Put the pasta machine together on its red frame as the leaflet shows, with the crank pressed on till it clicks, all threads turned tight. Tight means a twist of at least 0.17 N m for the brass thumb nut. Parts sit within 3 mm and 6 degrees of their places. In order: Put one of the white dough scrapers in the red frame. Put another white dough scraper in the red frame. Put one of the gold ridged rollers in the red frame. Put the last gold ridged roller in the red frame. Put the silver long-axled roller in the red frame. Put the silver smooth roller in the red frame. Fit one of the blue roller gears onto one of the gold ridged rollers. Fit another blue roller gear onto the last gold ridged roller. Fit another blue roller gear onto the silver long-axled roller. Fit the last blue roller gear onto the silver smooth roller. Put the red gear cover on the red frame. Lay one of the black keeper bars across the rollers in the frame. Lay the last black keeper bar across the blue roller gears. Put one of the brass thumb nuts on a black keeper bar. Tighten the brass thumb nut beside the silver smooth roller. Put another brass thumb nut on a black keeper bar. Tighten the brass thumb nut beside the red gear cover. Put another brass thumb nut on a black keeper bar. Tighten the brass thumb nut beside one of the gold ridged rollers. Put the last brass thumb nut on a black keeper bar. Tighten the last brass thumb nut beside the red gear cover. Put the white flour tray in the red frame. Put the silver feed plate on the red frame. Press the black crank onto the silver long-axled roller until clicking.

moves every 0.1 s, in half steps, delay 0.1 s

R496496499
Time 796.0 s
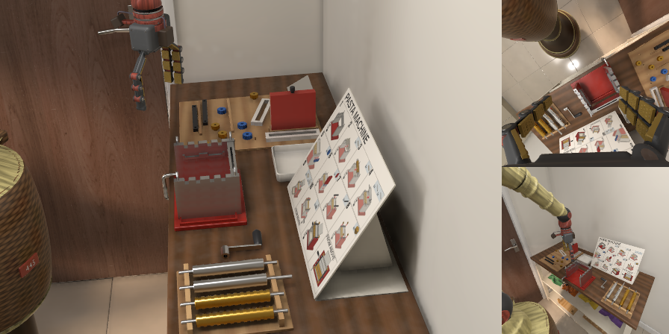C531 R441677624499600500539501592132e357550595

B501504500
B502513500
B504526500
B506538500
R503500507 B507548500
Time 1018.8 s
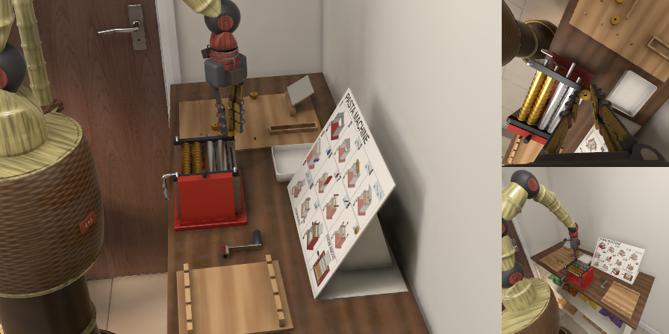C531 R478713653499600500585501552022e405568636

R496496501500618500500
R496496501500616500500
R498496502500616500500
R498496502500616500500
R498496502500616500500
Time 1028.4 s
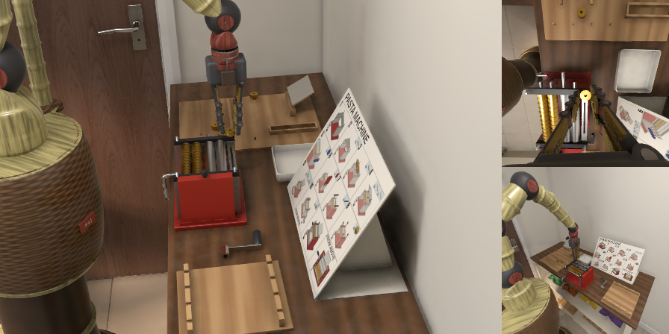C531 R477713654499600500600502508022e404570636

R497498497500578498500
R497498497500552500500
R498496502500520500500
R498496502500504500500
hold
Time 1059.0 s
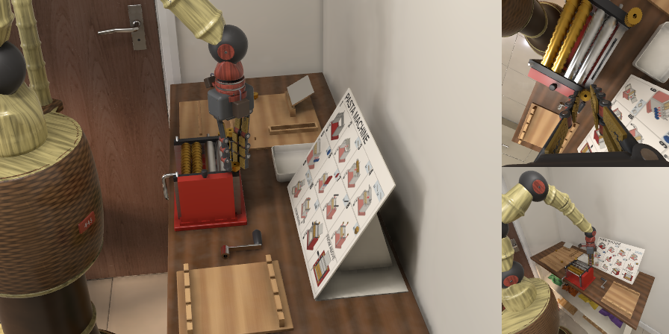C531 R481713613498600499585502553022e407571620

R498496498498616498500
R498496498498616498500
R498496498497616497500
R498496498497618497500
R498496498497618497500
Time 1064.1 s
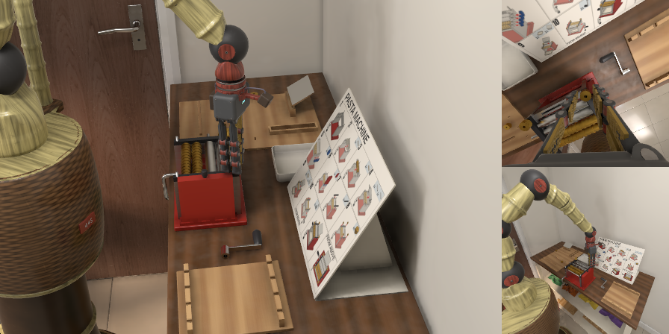C531 R482713612498600499469498405032e407569620

hold
R498498500500502500483
hold
hold
R496496499
Re492514500
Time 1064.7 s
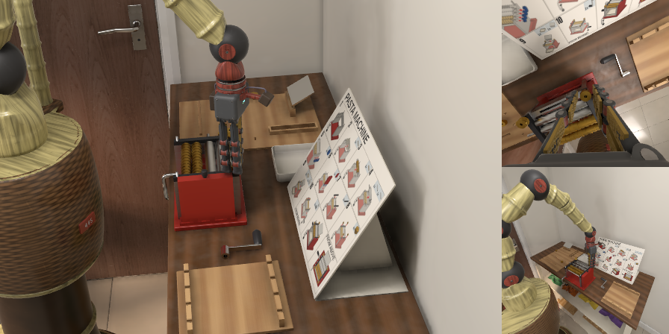C531 R482713613498600498471498404032e408570620

hold
hold
hold
hold
hold
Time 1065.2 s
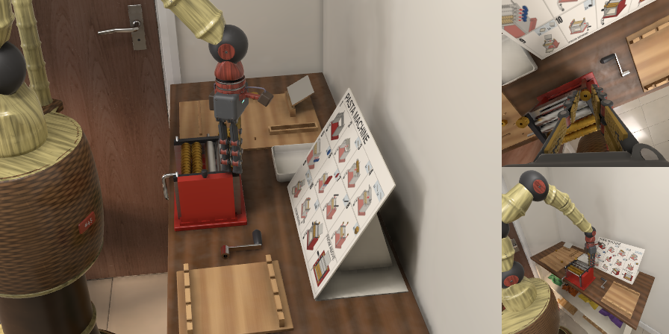C531 R482713613498600498471498404023e407570620

hold
hold
R498496498500506498490
R498496498500546498500
R498496498500588498500
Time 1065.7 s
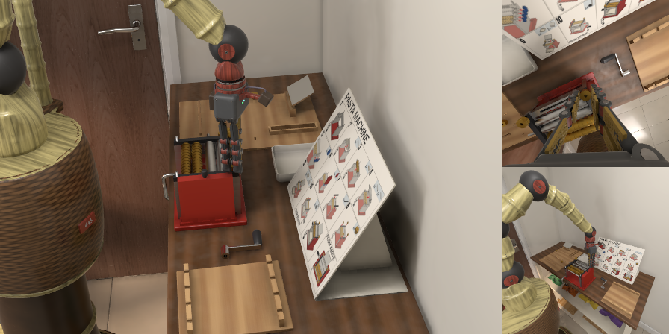C531 R482713613498600499469498405022e407570620

R498496498498612498500
R498496498498616498500
R498496498498616498500
R498496498498616498500
R498496498498618498500
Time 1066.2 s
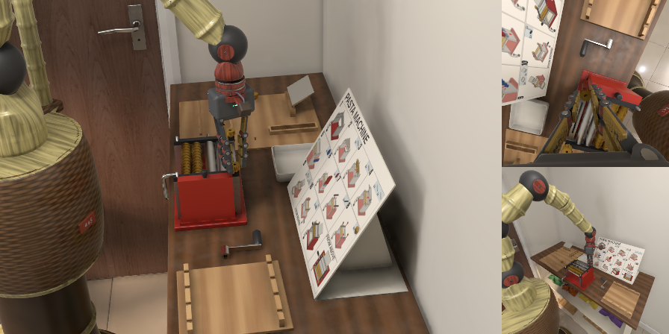C531 R482713612498600499406498467022e407570620

R498496498498618498500
R498496498498616498500
R498496498498616498500
R498496498498616498500
R498496498498618498500
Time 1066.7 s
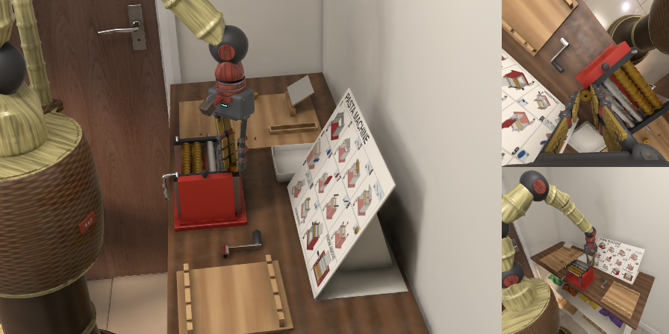C531 R482713612498600499424499565022e407570620

R498496498498618498500
R498496498498616498500
R498496498497616497500
R498496498497616497500
R498496498497616497500
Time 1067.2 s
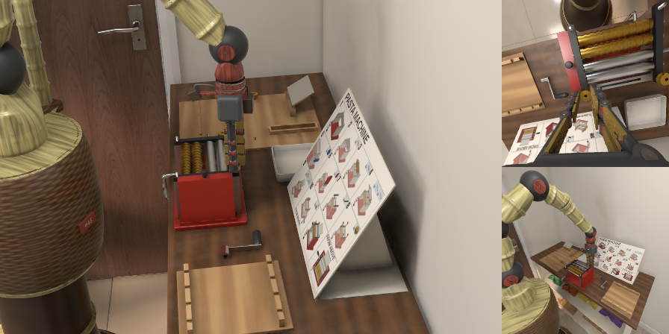C531 R482713612498600499518501598022e407570620

R498496498498616498500
R498496498498618498500
R498496500498618498500
R498496500497616497500
R498496500497616497500
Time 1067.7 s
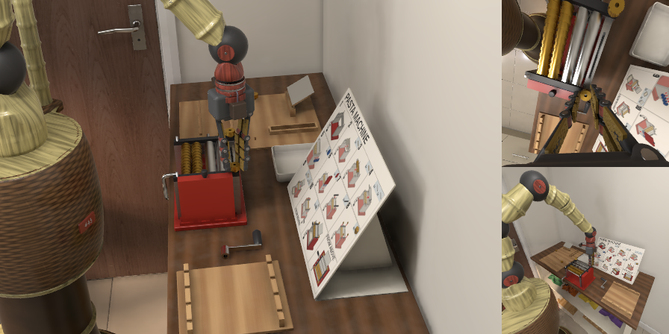C531 R481713612498600499594502534022e407570619

R498496498498616498500
R498496498498618498500
R498496498498618498500
R498496498497616497500
R500496498497616497500
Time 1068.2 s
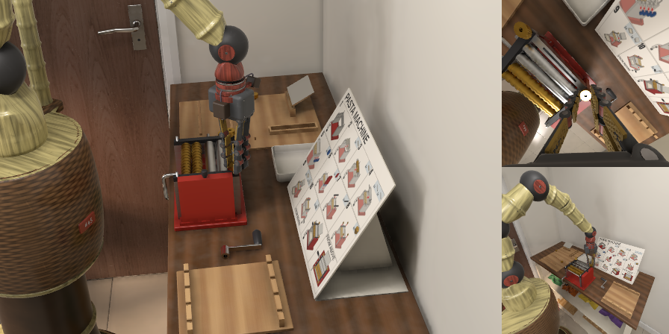C531 R481713613497600499577501436022e407570620

R500496498497608497500
R498496498498570498500
R498496498498528498500
hold
hold
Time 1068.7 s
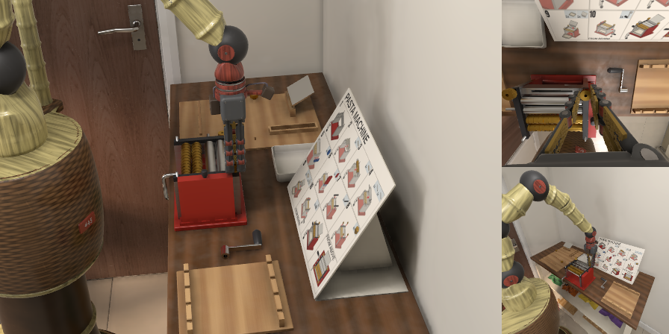C531 R482713613498600499514500401022e407570620

R498496498498500500510
hold
hold
hold
hold
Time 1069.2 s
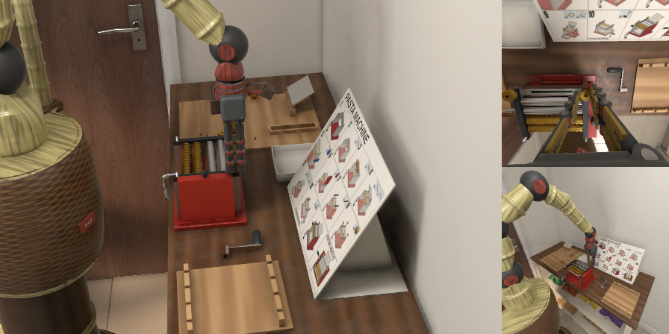C531 R482713613498600499514499401025e407570620

hold
R496496501500492498500
R496496501500454500500
R496496499500414500500
R498498498502394502500
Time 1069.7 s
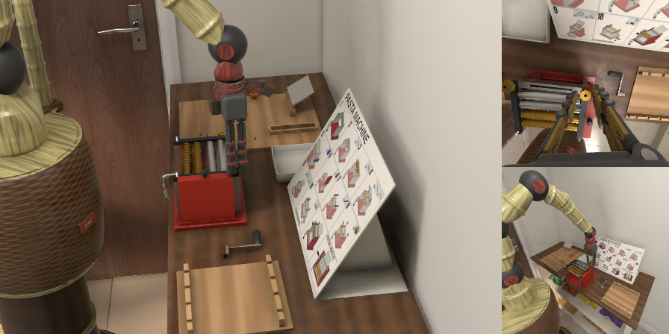C531 R482713613498600498534499406032e407570620

R497498497502390502500
R497498497502388502500
R496496499502388500500
R496496499502390500500
R496496499502390500500
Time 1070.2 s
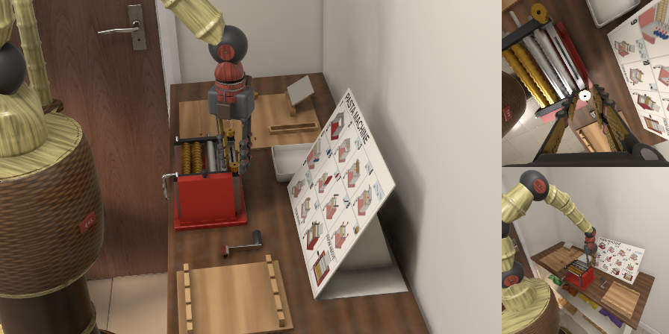C531 R482713612498600499595501468032e407570620

R497498497502388502500
R498498498500388502500
R498496498500388500500
R498496500502390500500
R496496499502390502500
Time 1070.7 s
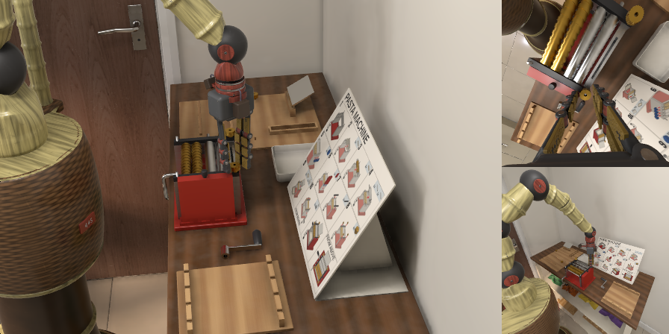C531 R482713612499600499572502569032e407570620

R498496498502388502500
R498496498502388500500
R498496500502390500500
R498498500500390500500
R498496500500388500500
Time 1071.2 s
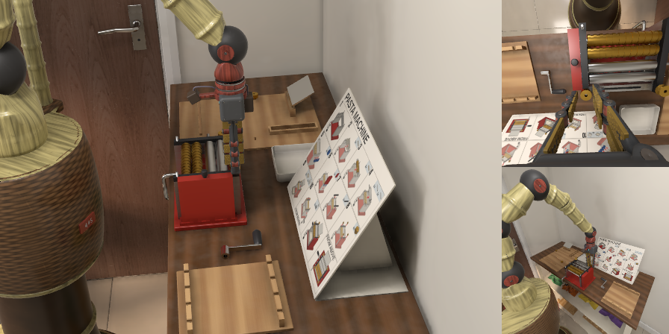C531 R482713612498600499482501598032e407570619

R498498500500388502500
R498496500500388502500
R498496500502390500500
R498496500502390500500
R498496500502388500500
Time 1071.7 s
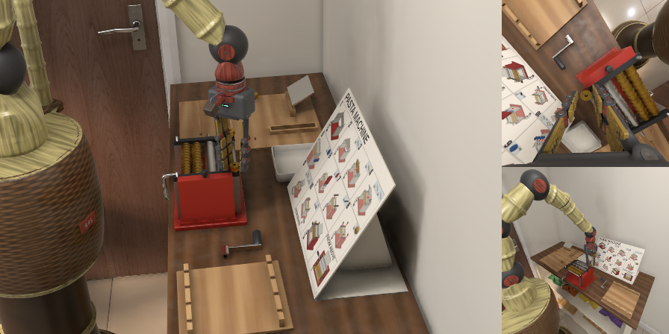C531 R482713612499600499407499538032e408570620

R498498500500388502500
R498496500500390502500
R496496501502390500500
R496496501502388500500
R496498499502396500500
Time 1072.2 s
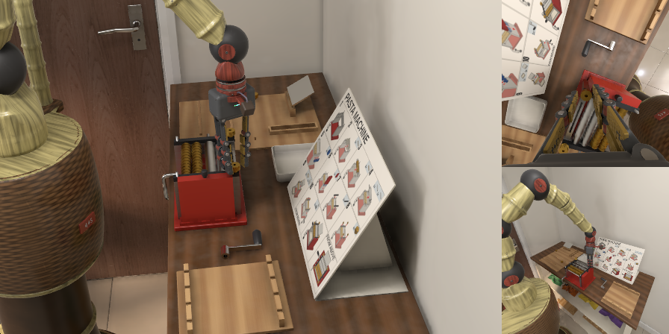C531 R482713613498600499418498443032e408569620

R498496500500432500500
Re496520501
R496496499500496500500
Re500518500
hold
